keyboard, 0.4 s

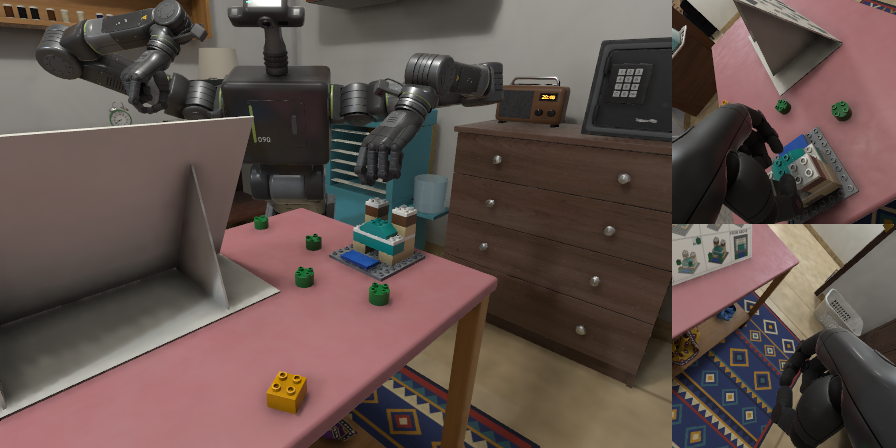R -409 84 880, 0 100 0, -53 0 -85, 0, tips 17 40 105, 20 54 107, 6 45 63, -10 43 56, -22 42 51. L 81 191 687, 0 100 0, 75 0 66, 14, tips 17 -27 106, 17 -67 108, 6 -44 74, -10 -41 66, -22 -39 59. Base. Camera 317, 0 36 93, 100 0 0

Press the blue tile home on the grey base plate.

R> thumb 3 18 -12 index 4 -17 -12 middle 0 1 0 ring 0 1 0 little 0 -1 0 L> z14 thumb 1 13 14 index 0 -16 15 middle -1 -7 23
